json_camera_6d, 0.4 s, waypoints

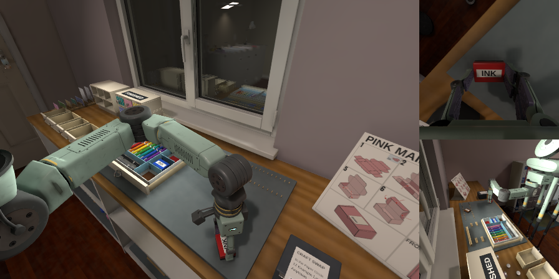R 44 279 523, 1 84 54, -20 -52 83, 62. Base. Camera 563, 0 -84 -54
{"arm": {"position": [0.044, 0.279, 0.523], "rotation": [-0.980, 0.113, -0.165, -0.200, -0.523, 0.828], "gripper": 0.062}, "base": [0.000, 0.000, 0.000]}

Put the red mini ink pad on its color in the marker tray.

{"arm": {"position": [0.033, 0.239, 0.523], "rotation": [-0.956, 0.162, -0.244, -0.293, -0.515, 0.806], "gripper": 0.058}, "base": [0.000, 0.000, 0.000]}
